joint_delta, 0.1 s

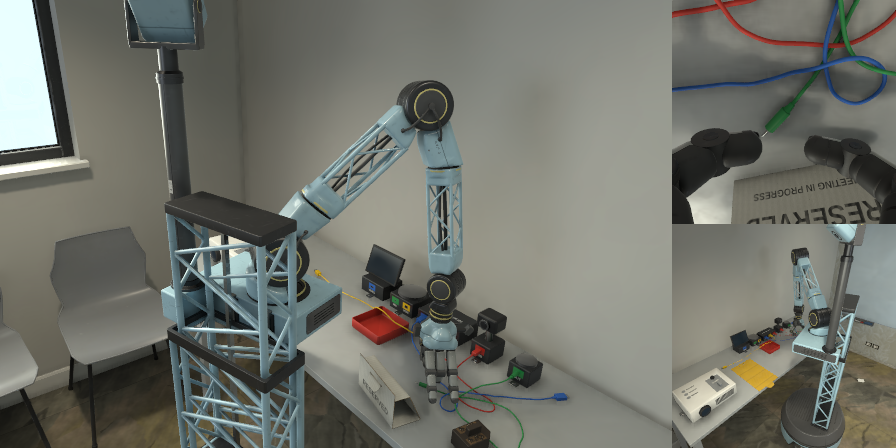R joints 38 40 -12 135 -140 -12 -131, 329 -316 857, -5 5 -100, -73 -68 0, 32, tips 0 -29 158, 30 122 159, 0 26 160, -30 125 157. Torso joints 591. Base. Camera -819 -805 1794, 75 54 -38, 59 -81 2

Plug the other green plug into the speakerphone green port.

R518512520498507518491501t500500500i500503497m500500500r500500500 B500500500
